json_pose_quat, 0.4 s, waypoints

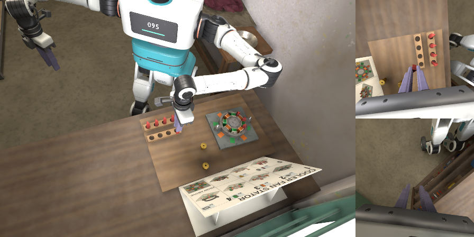R 359 -390 191, 0 0 -100, 28 96 0, 32. L 436 211 126, 0 -1 -100, -81 -59 0, 14. Base. Camera 864 279 900, -51 -9 -85, -29 95 8
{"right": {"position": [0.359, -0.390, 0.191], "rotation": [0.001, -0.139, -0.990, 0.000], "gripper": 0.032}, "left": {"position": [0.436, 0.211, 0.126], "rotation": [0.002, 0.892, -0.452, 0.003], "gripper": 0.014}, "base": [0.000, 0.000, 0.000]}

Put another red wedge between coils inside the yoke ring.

{"right": {"rotation": [0.001, -0.139, -0.990, 0.001]}, "left": {"position": [0.385, 0.343, 0.150], "rotation": [0.002, 0.888, -0.459, -0.001], "gripper": 0.000}}
